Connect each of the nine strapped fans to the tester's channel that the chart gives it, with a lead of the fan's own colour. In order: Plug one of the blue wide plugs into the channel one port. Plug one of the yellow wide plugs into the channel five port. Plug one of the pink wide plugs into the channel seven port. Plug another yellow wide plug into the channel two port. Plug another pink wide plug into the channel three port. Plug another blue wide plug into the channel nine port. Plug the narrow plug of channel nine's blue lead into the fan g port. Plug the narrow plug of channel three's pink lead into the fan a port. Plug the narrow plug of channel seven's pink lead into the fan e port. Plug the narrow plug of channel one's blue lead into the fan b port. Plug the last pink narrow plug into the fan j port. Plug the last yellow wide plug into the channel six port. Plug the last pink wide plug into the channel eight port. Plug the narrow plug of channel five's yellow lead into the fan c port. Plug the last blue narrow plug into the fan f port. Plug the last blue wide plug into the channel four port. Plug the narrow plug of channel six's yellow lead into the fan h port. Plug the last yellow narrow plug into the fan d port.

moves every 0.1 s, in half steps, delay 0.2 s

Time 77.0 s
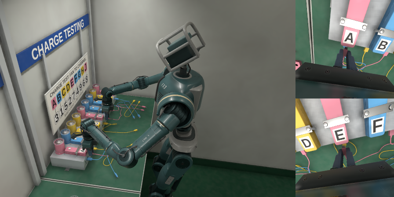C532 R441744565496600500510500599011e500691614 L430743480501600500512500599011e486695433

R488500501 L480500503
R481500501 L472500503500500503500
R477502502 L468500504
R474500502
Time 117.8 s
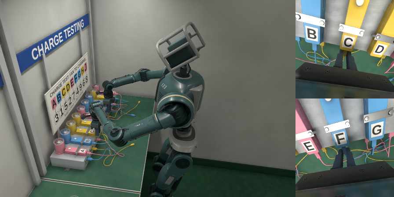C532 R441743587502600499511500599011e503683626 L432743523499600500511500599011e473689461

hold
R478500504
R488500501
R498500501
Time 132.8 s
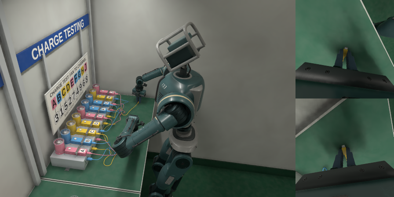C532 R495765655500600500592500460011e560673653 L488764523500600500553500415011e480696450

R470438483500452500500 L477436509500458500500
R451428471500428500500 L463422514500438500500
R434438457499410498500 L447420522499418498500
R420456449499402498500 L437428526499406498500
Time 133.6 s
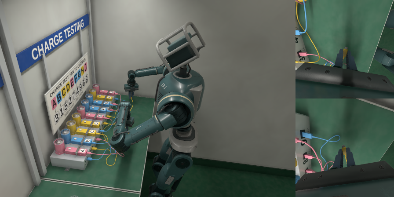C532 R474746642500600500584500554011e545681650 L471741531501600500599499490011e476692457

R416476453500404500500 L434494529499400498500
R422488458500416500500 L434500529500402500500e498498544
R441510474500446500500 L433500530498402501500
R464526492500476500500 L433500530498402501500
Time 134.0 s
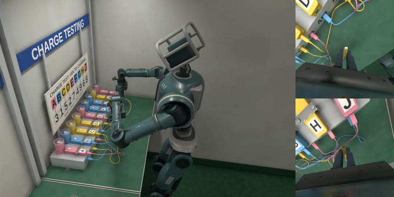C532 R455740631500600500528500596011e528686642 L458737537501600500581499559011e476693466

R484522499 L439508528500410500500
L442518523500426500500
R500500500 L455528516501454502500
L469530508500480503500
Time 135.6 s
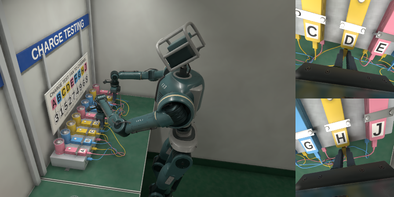C532 R446744630499600500510500599011e520687637 L435743545500600500511500599011e476690482

hold
R481498501 L481500501
R490498500 L491500502
R499498498 L500500500
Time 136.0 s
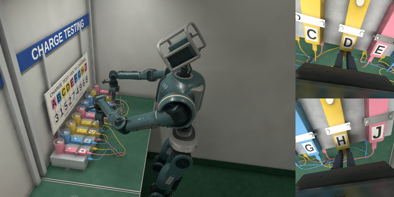C532 R445744630501600500510499599011e518687636 L434743545501600500511500599011e476689484

R502498499 L502500499501500504500
hold
R499498498
hold
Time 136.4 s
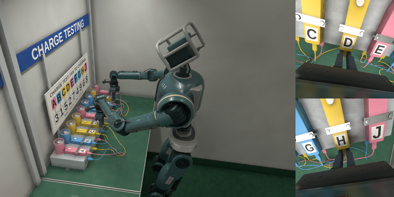C532 R445744630499600501510499599011e520687638 L434743545499600501511500599011e476690482

R499498498498500501510 L502500499500500500510
R499498498498500501509 L502500499500500500509
hold
L500500500
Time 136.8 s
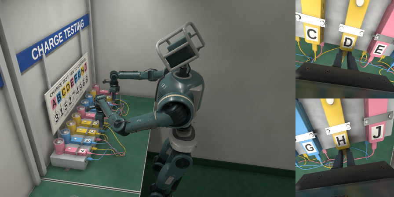C532 R444744630498600500510500599020e520687638 L434743545499600501511499599021e476690482

R503500500 L503498500
R517490500 L514488499
R535478497 L532478496
R562468494 L561468492500502500500e502516466
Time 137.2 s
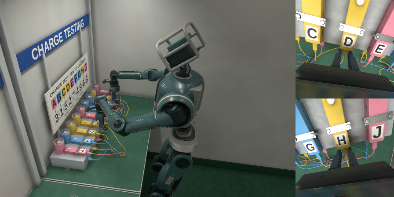C532 R446743630498600500510500599020e522687638 L435743545499600501511500599020e476691481

R588464492 L589462489e505522459
R611468488500500497500e594458553 L611466488e509522458
R622476487 L621472485499500498500e499504458
R622480487 L623478484e487484462
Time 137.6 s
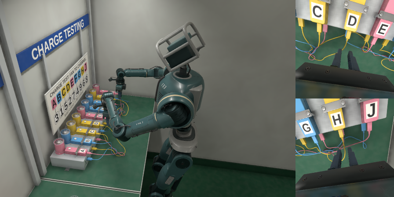C532 R463736628498600501510500599020e537682647 L452735543498600501512499599020e477695473

R613484489498500497540 L614482486498500497540e480472473
R583494491498500497540 L584494490498500497540e482474486
R551506495499500498540 L551506492498500497540e487478492
R522508496499500498540 L523508498500500497540e492486496
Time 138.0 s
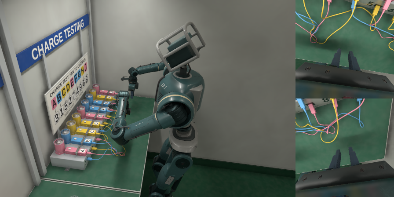C532 R486732626499600500510500599034e554667655 L475732540499600500512500599033e474691467

R506504498499500498540 L506504501502500499540e497496500
R500502500499500498540 L500502500500500500540
R500500500500500500540 L500500500499500498540
R501500502500500500539 L500500500499500498540
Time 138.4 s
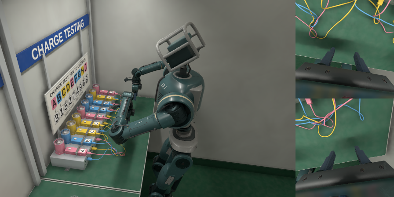C532 R488734625500600500510500599070e556665655 L478733540500600500512500599069e473689466

R501500502 L500500500500500500532
hold
hold
hold
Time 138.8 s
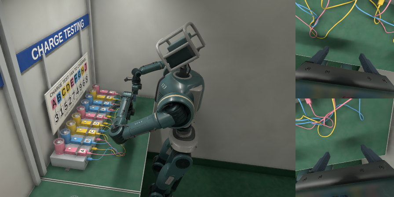C532 R488734625500600500510501599106e556664655 L478733540500600500512500599105e473689466

R483500510500500500460
R463500524500500500460
R432502543500500500460
R409504559500502500460
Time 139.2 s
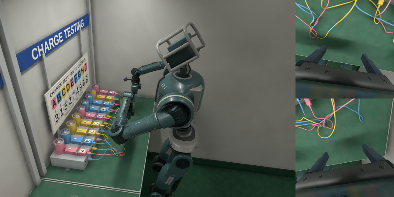C532 R485734628500600499510501599098e554667655 L478733540500600500512500599110e473689466

R395504567500502500460
R391502571501500502460
R392502569501500502460
R400502566503500500468
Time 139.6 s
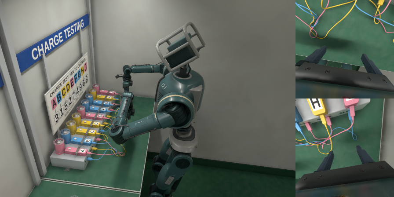C532 R464734641500600499511501599062e539679649 L478733540500600500512500599110e473689466

R427508549
R457514529
R481512514
hold
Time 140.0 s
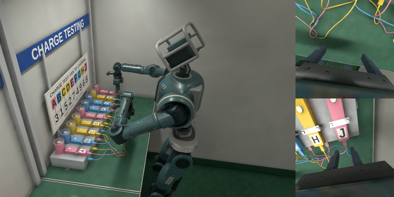C532 R448736651501600500511500599030e523682642 L478733540500600500512500599110e473689466

R498500501
hold
R500502500500500500496
R499516498
R499530496
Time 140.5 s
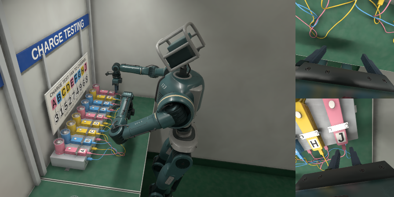C532 R447737652500600500511500599030e522682642 L478733540500600500512500599110e473689466

R500544497500502500500
R500550500
R500554500
R500552500
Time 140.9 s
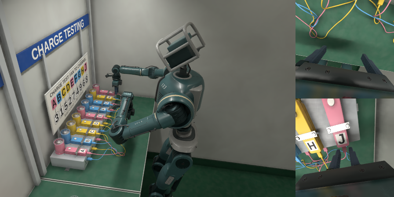C532 R447744651500600500512500599026e521685640 L478733540500600500512500599110e473689466

R500546500
R500536500
R500522500
hold
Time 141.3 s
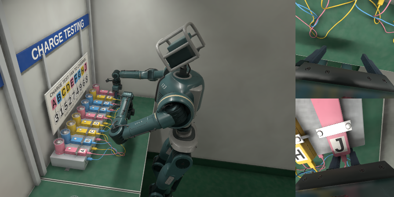C532 R447754651500600500512500599026e520688637 L478733540500600500512500599110e473689466

hold
R500498500500500500474
hold
hold
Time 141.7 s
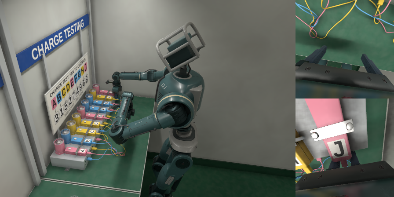C532 R447756651500600500512500599026e520688637 L478733540500600500512500599110e473689466

hold
R498500501
R494500502
R490498503500500497500
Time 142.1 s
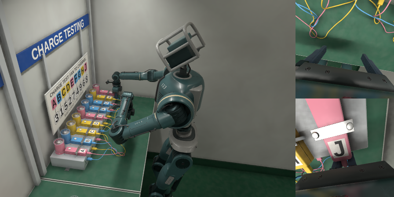C532 R447756651500600500512500599015e520688637 L478733540500600500512500599110e473689466

R484498502
R480500503
R481500504
R482500503
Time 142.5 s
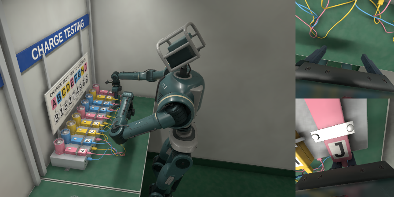C532 R447756651504600500511500599015e517688635 L478733540500600500512500599110e473689466

R490500503
R497500502502502509500
R498500501
hold
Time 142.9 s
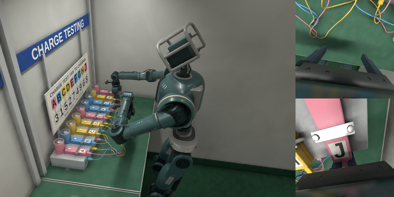C532 R447756651503600500511500599015e518688636 L478733540500600500512500599110e473689466

hold
R496498501500500500509
hold
hold
